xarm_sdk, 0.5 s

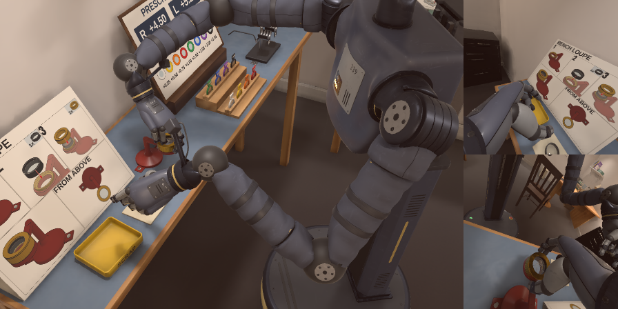R 543 -124 900, -1 0 -100, -63 78 0, 66, tips 15 6 124, 23 88 126, 7 88 125, -10 41 66, -22 39 60. L 627 104 966, 49 -59 -64, -77 -64 0, 41, tips 15 -8 124, 16 -85 125, 6 -44 74, -10 -40 66, -22 -39 60. Base. Camera 481 792 1702, -9 -72 -69, -99 13 0
right.set_servo_cartesian([543.0, -124.0, 900.2, 179.9, -0.3, -140.9])
right.set_gripper_position(587)
right.move_thumb(14.9, 6.3, 124.4)
right.move_index(23.5, 87.6, 125.5)
right.move_middle(6.8, 87.6, 125.4)
right.move_ring(-10.1, 40.7, 65.5)
right.move_little(-21.6, 38.7, 59.5)
left.set_servo_cartesian([626.9, 104.2, 966.2, 179.8, -50.2, -50.4])
left.set_gripper_position(361)
left.move_thumb(15.3, -8.5, 124.5)
left.move_index(15.6, -84.6, 125.3)
left.move_middle(5.9, -43.9, 74.3)
left.move_ring(-10.1, -40.2, 66.4)
left.move_little(-21.5, -39.0, 59.7)
base.move(0.0, 0.0, 0.0)

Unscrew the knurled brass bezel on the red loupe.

right.set_servo_cartesian([542.2, -124.1, 900.3, 180.2, 0.1, -189.5])
right.set_gripper_position(589)
right.move_thumb(14.9, 6.6, 124.4)
right.move_index(23.5, 87.8, 125.5)
right.move_middle(6.8, 87.8, 125.4)
right.move_ring(-10.2, 40.7, 64.8)
right.move_little(-21.4, 38.7, 59.6)
left.set_servo_cartesian([626.6, 104.2, 966.7, 179.8, -50.2, -50.4])
left.set_gripper_position(360)
left.move_thumb(15.3, -8.7, 124.4)
left.move_index(15.6, -84.8, 125.3)
left.move_middle(5.9, -43.9, 73.6)
left.move_ring(-10.1, -40.3, 66.5)
left.move_little(-21.1, -39.7, 59.4)
